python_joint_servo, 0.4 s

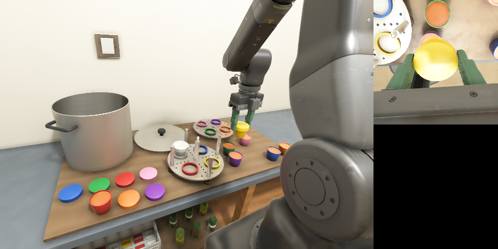R joints 17 32 104 0 44 -17, 423 -183 170, 0 0 -100, 0 -100 0, 58. Torso joints 515. Base. Camera 9 272 451, 78 -43 -45, -46 -89 7
arm.servo_j([0.304, 0.556, 1.815, -0.006, 0.767, -0.298])
arm.gripper.move(0.058)
torso.move(0.515)
base.move(0.000, 0.000, 0.000)

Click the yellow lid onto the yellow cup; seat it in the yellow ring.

arm.servo_j([0.071, 0.475, 1.930, 0.001, 0.736, -0.072])
arm.gripper.move(0.045)
